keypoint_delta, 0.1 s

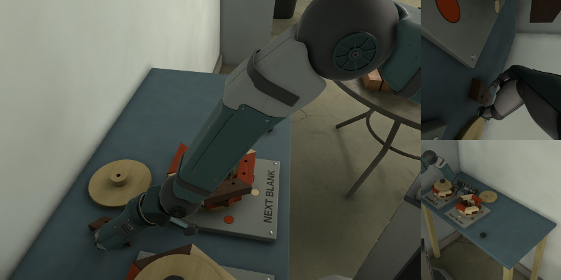R -219 601 394, -43 66 61, -73 14 -67, 29, tips 15 16 124, 15 77 125, 6 44 74. Base. Camera 631, -1 66 75, 100 1 0

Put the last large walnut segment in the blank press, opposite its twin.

R500511499496500497504499504t500504500i500496500m500500500 B500500500
